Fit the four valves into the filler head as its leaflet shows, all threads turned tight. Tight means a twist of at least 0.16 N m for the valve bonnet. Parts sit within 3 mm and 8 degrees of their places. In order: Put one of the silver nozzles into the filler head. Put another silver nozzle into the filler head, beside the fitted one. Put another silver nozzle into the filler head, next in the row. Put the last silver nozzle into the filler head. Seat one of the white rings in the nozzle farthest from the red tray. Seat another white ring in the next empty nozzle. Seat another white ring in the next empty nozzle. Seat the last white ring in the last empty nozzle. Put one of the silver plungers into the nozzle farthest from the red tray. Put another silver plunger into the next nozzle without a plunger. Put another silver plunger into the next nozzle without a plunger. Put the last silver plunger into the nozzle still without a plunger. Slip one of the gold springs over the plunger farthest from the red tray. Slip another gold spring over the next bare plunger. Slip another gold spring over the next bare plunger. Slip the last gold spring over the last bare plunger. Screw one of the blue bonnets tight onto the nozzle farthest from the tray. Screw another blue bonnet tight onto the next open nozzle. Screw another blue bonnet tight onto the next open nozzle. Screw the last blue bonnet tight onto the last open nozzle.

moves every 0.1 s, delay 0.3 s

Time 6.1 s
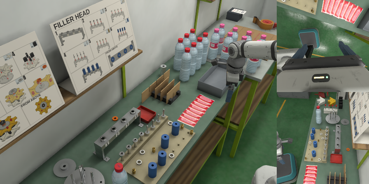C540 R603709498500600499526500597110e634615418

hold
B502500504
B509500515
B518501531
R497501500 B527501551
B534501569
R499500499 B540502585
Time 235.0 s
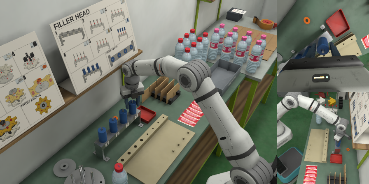C540 R491740511500600499589500546047e547645447

R500499500500435500500
R500499500500435500500
R500500500500436500500
R500500500500436500500
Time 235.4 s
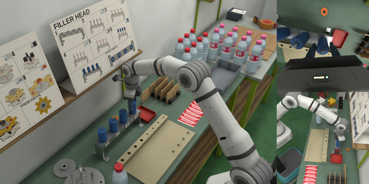C540 R491740511501600499520501598047e547645447

R500500500500435500500
R500500500500435500500
R500500500500435500500
R500499500500435500500
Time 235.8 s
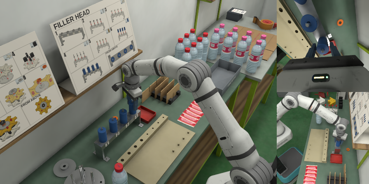C540 R491740511501600499436501577047e547645447

R500499500500435500500
R500499500500449500500
R501500500500473500500
R501500500500492500460
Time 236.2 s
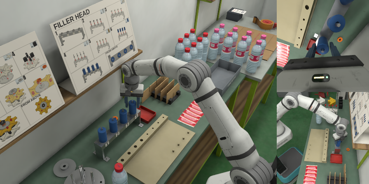C540 R491740511501600500400501498047e547645447

R500500500500499500460
R500500500500500500460
R500500500500501500460
hold
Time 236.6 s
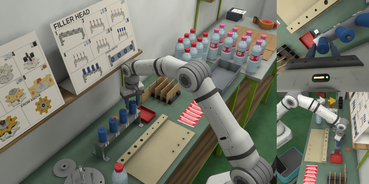C540 R491740511501600500412501453047e547645446

R500500500500500500500
R500500500500513500500
R500500500500537500500
R500500500500556500500
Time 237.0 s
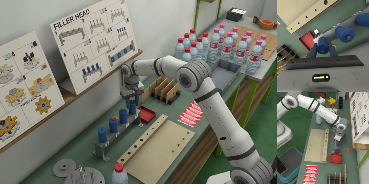C540 R491740511501600500412501453037e547645446

R500500500500564500500
R500500500500565500500
R500500500500565500500
R500500500500565500500
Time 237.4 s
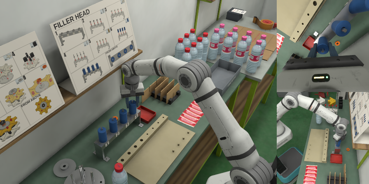C540 R491740511501600500400501494037e547645447

R500500500501565500500
R500500500501565500500
R500500500500565500500
R500500500500565500500
